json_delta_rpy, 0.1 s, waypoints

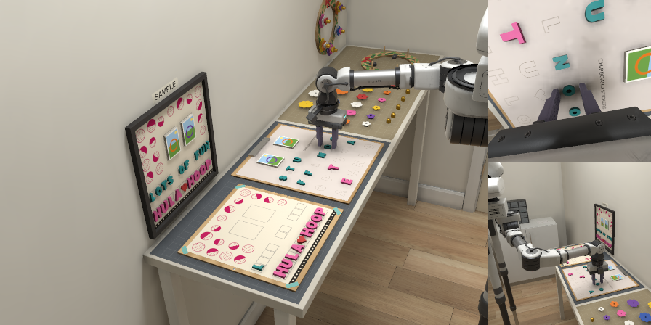R 685 -275 18, 0 -1 -100, 100 2 0, 37. Base. Camera 135 1134 929, 44 -72 -54, -87 -48 -7

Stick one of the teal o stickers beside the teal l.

{"arm": {"position": {"x": -0.3, "y": -0.3, "z": -3.3}, "rotation": {"roll": 0.1, "pitch": -0.2, "yaw": -0.4}, "grip": 0.19}, "base": {"forward": 0.6, "left": -0.4, "turn_left": 0.0}}
